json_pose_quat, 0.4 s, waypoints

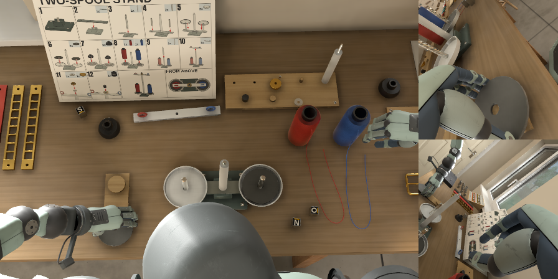R 381 -283 1072, 8 42 -91, 20 88 43, 7, tips 13 25 104, 13 53 106, 6 36 62, -9 33 55. L 283 262 779, 1 -3 -100, -26 97 -3, 81, tips 12 11 103, 18 -86 105, 4 -85 105, -10 -84 102. Base. Camera 77 30 1935, 35 0 -94, -3 -100 -1
{"right": {"position": [0.381, -0.283, 1.072], "rotation": [0.019, 0.105, 0.970, 0.217], "gripper": 0.007, "thumb": [0.013, 0.025, 0.104], "index": [0.013, 0.053, 0.106], "middle": [0.006, 0.036, 0.062], "ring": [-0.009, 0.033, 0.055]}, "left": {"position": [0.283, 0.262, 0.779], "rotation": [0.002, -0.130, 0.991, -0.013], "gripper": 0.081, "thumb": [0.012, 0.011, 0.103], "index": [0.018, -0.086, 0.105], "middle": [0.004, -0.085, 0.105], "ring": [-0.010, -0.084, 0.102]}, "base": [0.000, 0.000, 0.000]}

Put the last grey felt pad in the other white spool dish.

{"right": {"gripper": 0.008, "middle": [0.005, 0.037, 0.061]}, "left": {"gripper": 0.068, "thumb": [0.013, 0.001, 0.106], "index": [0.017, -0.081, 0.106], "middle": [0.004, -0.084, 0.105], "ring": [-0.010, -0.080, 0.102]}}
